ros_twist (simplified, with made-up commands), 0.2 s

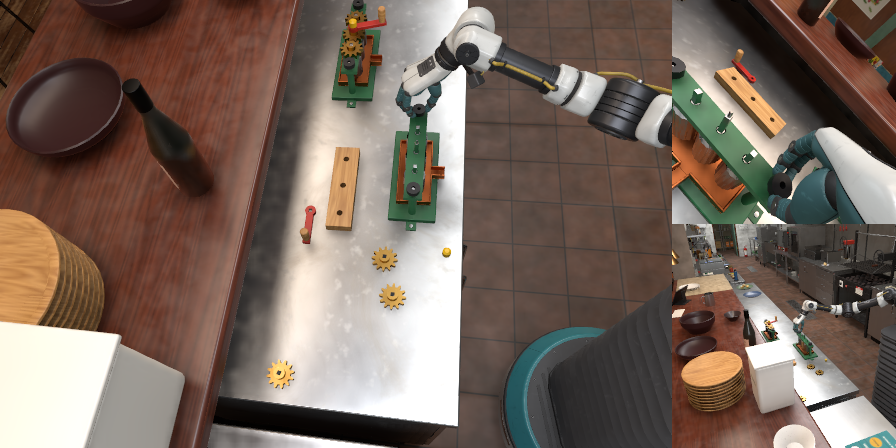R 516 -611 129, 0 0 -100, 100 9 0, 20, tips 15 28 124, 24 62 125, 6 64 125, -10 43 56, -22 42 51. Base. Camera 641 140 1078, 8 -45 -89, -99 4 -11

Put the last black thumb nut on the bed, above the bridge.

twist: {linear: {x: 0.000, y: 0.000, z: 0.000}, angular: {x: -0.01, y: 0.00, z: -0.69}}
gripper: {position: 0.005}
thumb: {thumb_x: 0.000, thumb_y: 0.000, thumb_z: 0.000}
index: {index_x: 0.000, index_y: 0.000, index_z: 0.000}
middle: {middle_x: 0.000, middle_y: 0.000, middle_z: 0.000}
ring: {ring_x: 0.000, ring_y: 0.000, ring_z: 0.000}
little: {little_x: 0.000, little_y: 0.000, little_z: 0.000}
cmd_vel: {linear: {x: 0.000, y: 0.000}, angular: {z: 0.00}}
